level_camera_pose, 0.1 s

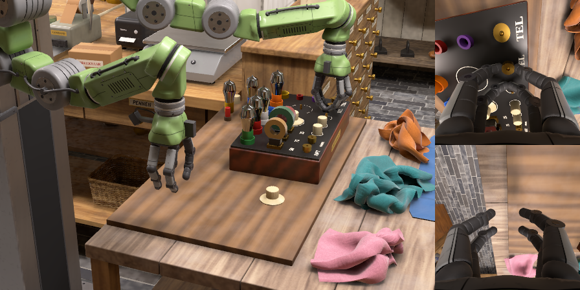R -96 670 1255, 0 100 0, 37 0 93, 40, tips 18 -28 146, 18 28 146, -18 28 146, -18 -28 146. L 303 718 1765, -4 100 -6, 86 0 -52, 15, tips 18 16 146, 18 -15 146, -18 -4 146, -18 7 146. Base. Camera 821, 0 43 90, 100 0 0
R476668564500600500537500593040t500500500i500500500m500500500r500500500 L576680691496600494586500448015t500500500i500500500m500500500r500500500 B500500500

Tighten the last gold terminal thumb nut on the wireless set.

L576680691496600494585500448000t500494497i500511496m500510495r500490496
